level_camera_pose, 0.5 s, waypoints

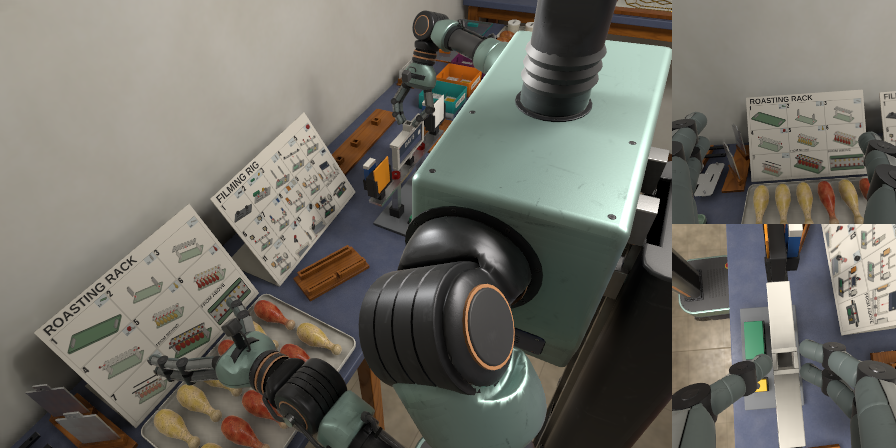R 119 711 1105, -27 91 -33, -81 -3 58, 23, tips 0 -19 143, 12 21 146, -12 22 146. L -283 617 414, -80 18 57, 59 11 80, 126, tips 0 75 145, 12 -74 147, -12 -74 147. Base. Camera 1000, -8 69 72, 99 11 0
R530678526473591467419497558023t500500500i500500500m500500500 L429654354420518557559511580126t500500500i500500500m500500500 B500500500

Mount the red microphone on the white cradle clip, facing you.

R534675531465590474434495575036t500493502i500505500m500504500
